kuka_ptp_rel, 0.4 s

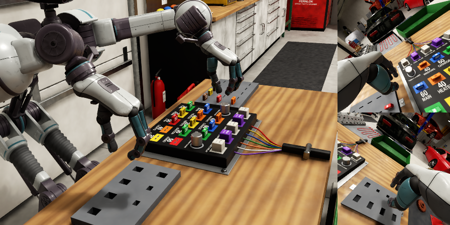R joints 132 66 -79 101 -103 73 -150, 804 -375 143, 0 0 -100, 99 11 0, 37, tips 22 30 153, 33 87 155, 9 86 154. L joints 136 51 -89 113 61 -81 70, 787 180 99, 5 0 -100, -99 -11 -5, 15, tips 21 -40 153, 34 -75 154, 9 -76 154. Torso joints 269. Base. Camera 1289 -915 525, -51 76 -39, 84 54 -4

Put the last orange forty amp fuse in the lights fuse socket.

R: PTP_REL {A1 -0.95, A2 0.01, A3 -0.48, A4 -0.14, A5 -0.35, A6 -0.90, A7 0.03}
R: GRIP(37.2)
L: PTP_REL {A1 -3.78, A2 5.97, A3 0.28, A4 -0.38, A5 -1.67, A6 4.62, A7 -4.92}
L: GRIP(15.3)
SET_torso({t1 8.5})
